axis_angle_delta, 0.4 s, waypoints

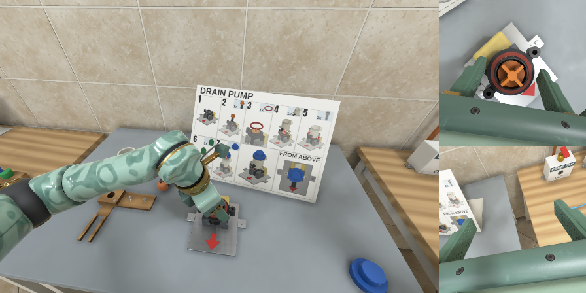R 433 -422 389, 77 -7 -64, -8 -100 3, 110. L 465 57 79, 22 -31 -93, -81 -59 1, 72. Base. Head 8 39. Camera 193 11 487, 77 10 -63, 13 -99 0

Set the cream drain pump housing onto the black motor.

right position: 0.0 0.0 0.0
left position: 1.5 3.0 3.9; rotation: 0.01 -0.11 0.99 3.0; gripper: 8.0
base: 0.0 0.0 0.0
